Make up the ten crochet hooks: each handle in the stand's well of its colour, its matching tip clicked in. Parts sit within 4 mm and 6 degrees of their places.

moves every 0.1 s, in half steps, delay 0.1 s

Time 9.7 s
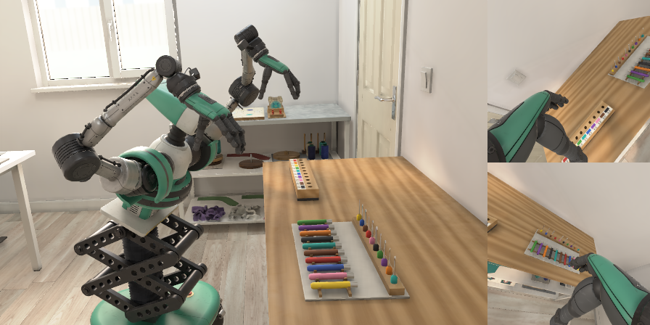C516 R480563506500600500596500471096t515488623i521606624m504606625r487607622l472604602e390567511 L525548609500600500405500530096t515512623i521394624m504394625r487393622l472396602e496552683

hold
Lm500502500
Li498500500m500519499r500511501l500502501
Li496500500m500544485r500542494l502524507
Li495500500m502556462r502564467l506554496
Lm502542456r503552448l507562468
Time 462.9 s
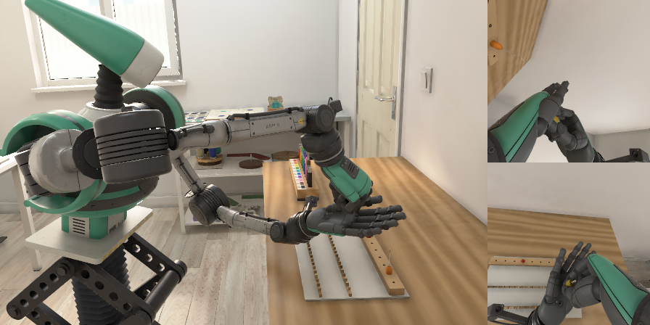C516 R546586458487587547588532465000t516541622i517552624m506545563r490542556l478542551e460534395 L550573453512410458412470538029t555396574i527356596m505347602r482356598l460378585e468616544

hold
hold
hold
R507474488
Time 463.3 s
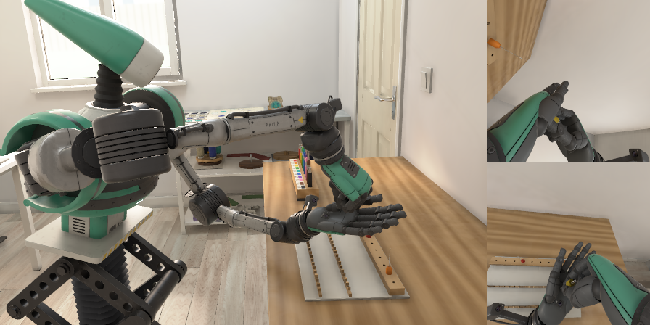C516 R546585458487587547588532465000t516541622i517552624m506545563r490543556l478542551e460534395 L550573453512410458412470538029t555396574i527356596m505347602r482356598l460378585e468616544

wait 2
R508474486 L508528507508498507500
R508472486 L513530505511496515500
L513532505512494518500
R506470485 L515534506514492519500
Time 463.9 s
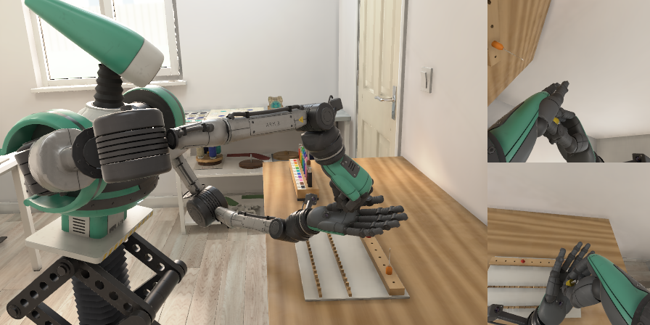C516 R546585458487587547588532465000t516541622i517552624m506545563r490543556l478542551e460534395 L551573452517412456413465535029t555396574i527356596m505347602r482356598l460378585e465617542

L517536507513492520500
R509468484 L515538506513492520500
R509468484 L512536507511494515500t501500500
R506468485e493482497 L505530509507498509500t499500500
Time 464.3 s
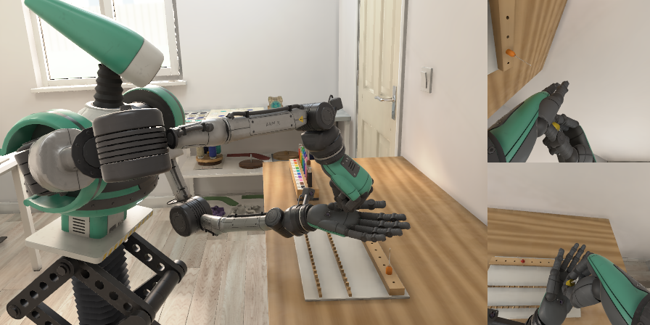C516 R546585458487587547588532465000t516541622i517553624m506545563r490543556l478542551e460534395 L554575451530418451417452528029t555396574i527356596m505347602r482356598l460378585e454619530

L503502503t501500500
Lt500499500
hold
hold
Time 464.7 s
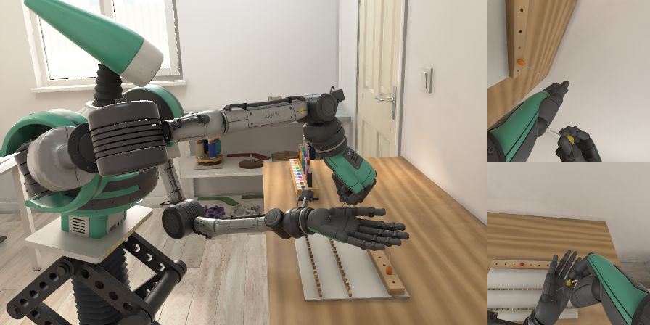C516 R547581456488587547588531465000t515542622i517552624m506545563r490543556l478542551e459531395 L556580452536423448419446524029t556396574i527356596m505347602r482356598l460378585e451620529

Lt501501500
Lt501501500
Lt500500501
hold
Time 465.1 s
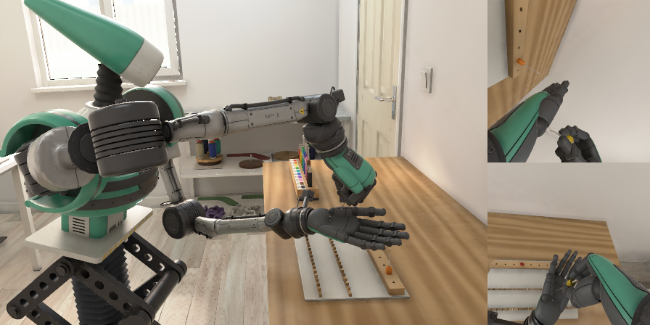C516 R547581456488587547588531465000t515542622i517552624m506545563r490543556l478542551e459531395 L556580452536422448419446524030t556396574i527356596m505347602r482356598l460378585e451620529

R501498498
R501488492501500498500e494488500 L503498510
R502478484501500496500e487482495 L504496521
R500480468502498494500e477490482 L508494533503500499500
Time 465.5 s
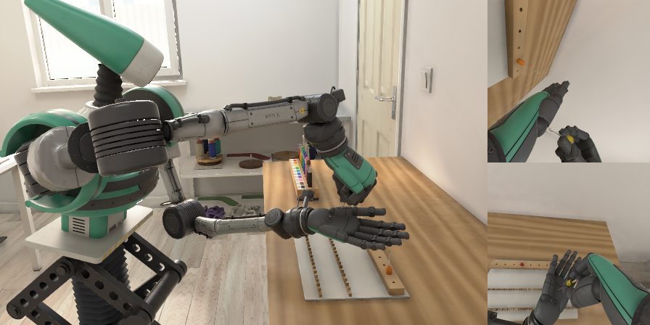C516 R548580455488587547588531465000t515542622i517552624m506545563r490543556l478542551e458531395 L556579452536422448419446524030t556396575i527356596m505347602r482356598l460378585e451620530

R498494452504498491500e471500471 L512494541505502498500
R492520434505498487500e454502458 L510496539516506491500
R487538424505496483500e444506452 L507496531527508487500
R482554420506496479500e441508453 L504496527532510485500
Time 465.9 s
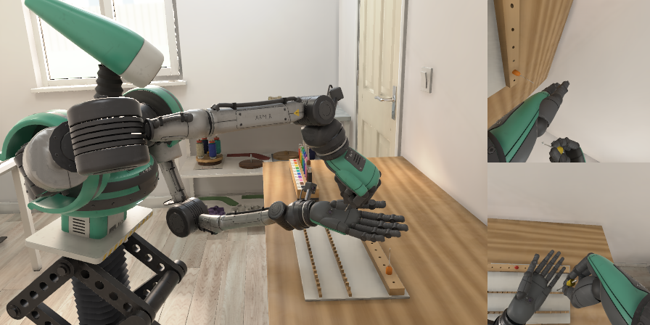C516 R547579445494587549591526467000t515542622i517552624m506545563r490543556l478542551e452529389 L558579460533425443418447523030t556396575i527356596m505347602r482356598l460378585e454621538

R482566422509496478500e442512457 L502500522535510484500
R484574431509494478500e452522464 L501496520535510484500
R487586445507494477500e467524474 L501500520535510484500e543474575
R490590466506496479500e487516489 L499498519533512483500e545468576
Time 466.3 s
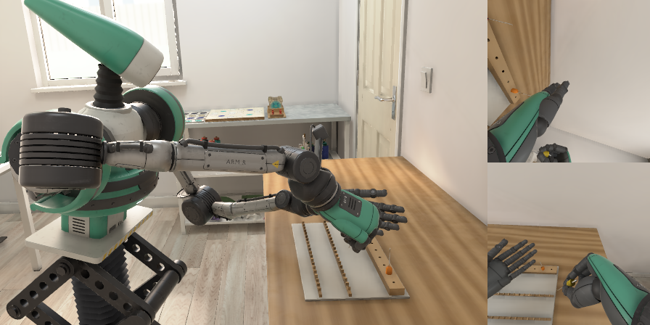C516 R545590431504584553594514470000t515542622i517552624m506545563r490543556l478542551e440533380 L558579464522436427415451517030t556396575i527356596m505347602r482356598l460378585e462619554

R494588483507498483500e502522494 L500504517535512484500e545462576
R500570496504498489500t507534479e509524499 L499498514535510484500e547452572
R498556499503500493500e511524500 L497498514533510483500e544446567
R498540499e510518502 L495500513533512483500
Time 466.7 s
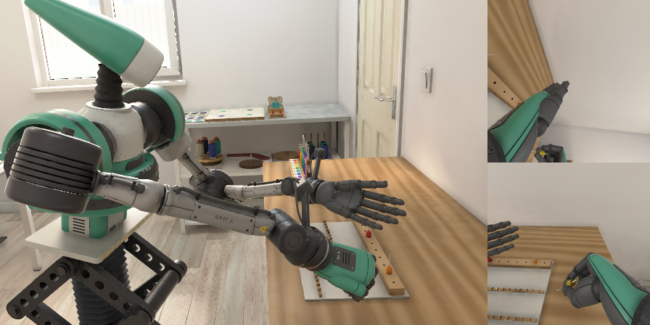C516 R544609425514581558596502474000t515542622i517552624m506545563r490543556l478542551e440537378 L558580467509454411410458512030t556396575i527356596m505347602r482356598l460378585e472611569

R498532499e511508504 L495500513534512485500
R500526500 L496500511534510485500
R500522500 L494502509535510484500
R502512501 L494500509535512484500
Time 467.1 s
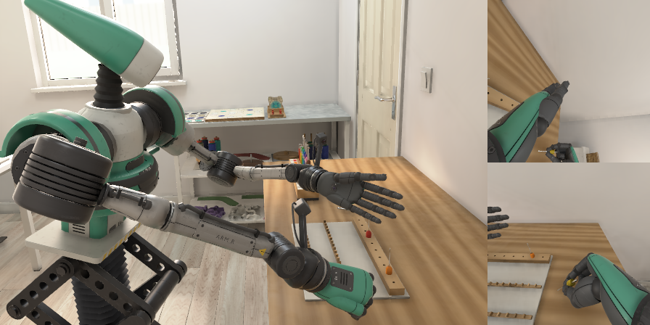C516 R544618425516580558596500474000t515542622i517552624m506545563r490543556l478542551e442540379 L556581469497480402406466510030t556396575i527356596m505347602r482356598l460378585e479599581

R500504500 L493500508535512484500
L493500508533510483500
L493502506533510483500
L491502505534510485500
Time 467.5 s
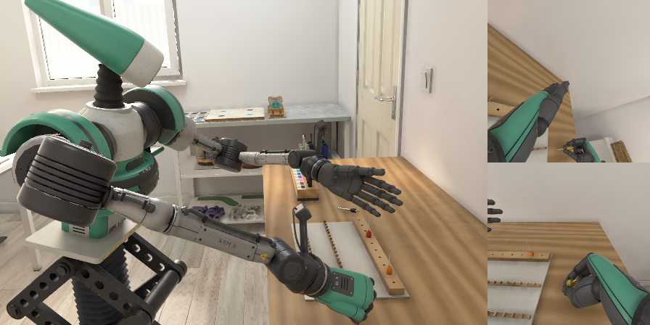C516 R544620425516580558596500474000t515542622i517552624m506545563r490543556l478542551e443541379 L555583471489505401404475510030t556396575i527356596m505347602r482356598l460378585e484590586

L491500505534510485500
L491500505535512484500
L491500505535512484500
L492502503533510483500
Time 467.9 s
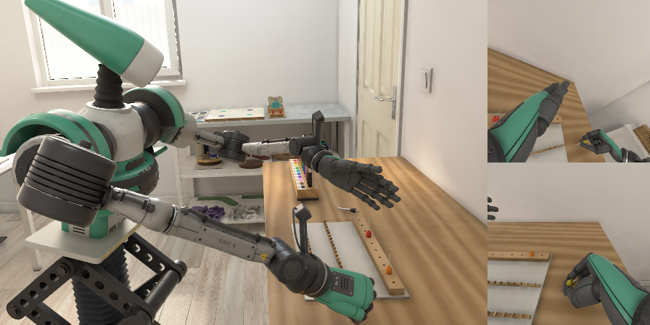C516 R544620425516580558596500474000t515542622i517552624m506545563r490543556l478542551e442541379 L553584472484528405402482512030t556396575i527356596m505347602r482356598l460378585e487584587

L490504503533510483500
Rt508534479 L490502504535510484500
L490504504534512485500e517470496
L490504504534512485500
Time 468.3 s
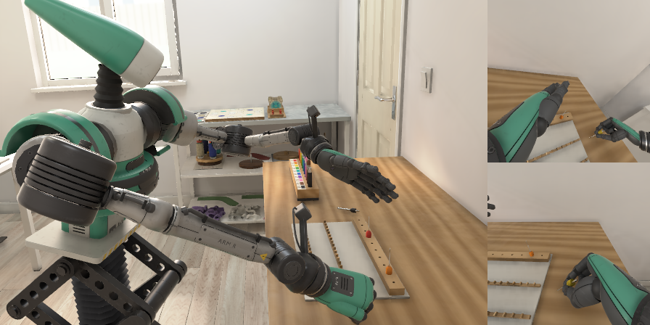C516 R544620425516580558596500474000t515542622i517552624m506545563r490543556l478542551e443541379 L551586474482552417402491516030t556396575i527356596m505347602r482356598l460378585e490579587

L487506506535510484500
L485506505533510483500
L484508507530510484500
L490506504521506491500
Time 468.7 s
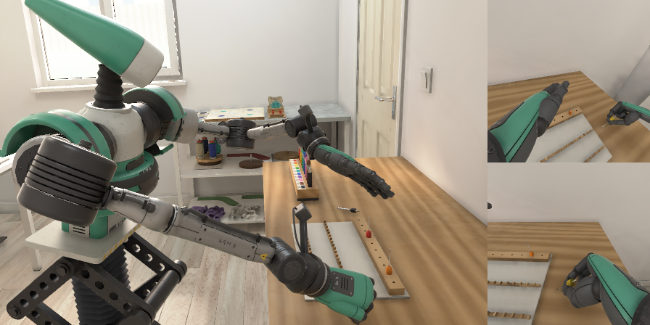C516 R544620425516580558596500474000t516542622i517552624m506545563r490543556l478542551e443541379 L549588476483575436403498523030t556396575i527356596m505347602r482356598l460378585e493574585

hold
hold
hold
hold
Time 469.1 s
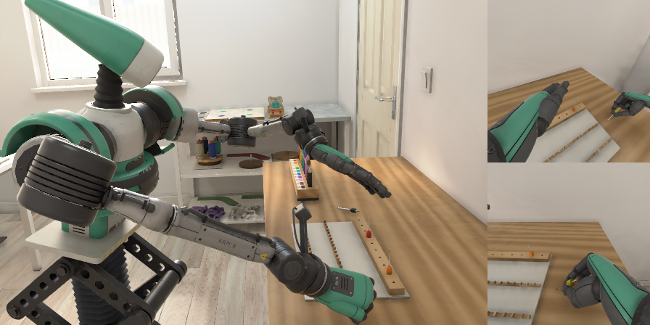C516 R544620425516580558596500474000t516542622i517552624m506545563r490543556l478542551e442541379 L547589477485581444403500526030t556396575i527356596m505347602r482356598l460378585e494572584

R498506499t506528485i506471482
R499512497t506521490i505477488
R498514495t505514494i503484492e502506501
R497512490t503511496i502487495e501512498
R497510490t502509497i502490496e495510496
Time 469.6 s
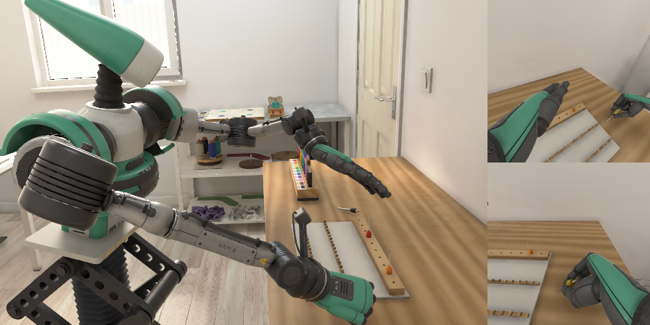C516 R544622424515580558596501474000t517541622i517552624m506545563r490543556l478542551e443542379 L547589477485581443403500526030t556396575i527356596m505347602r482356598l460378585e494572584

R496514490t501507498i501492497e497510497
R499510491t501506498i501493497e499510497
R499514493t497502500i500498500e499512497
R498512495e500508500
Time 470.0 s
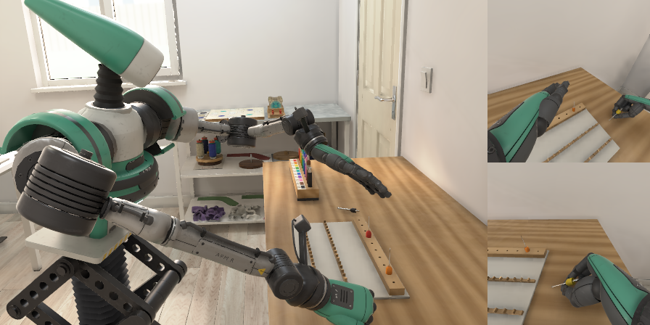C516 R543624422516580558596500474000t518542622i517550623m506545563r490543556l478542551e442544378 L547589477485581443403500526030t556396575i527356596m505347602r482356598l460378585e494573584

R499508497t497499502i500501502m500499512r500497510l501497509e500506500
R498504499t498501501i500499501e500504500
Rt499502501e502502501
Rt500503499i501496499
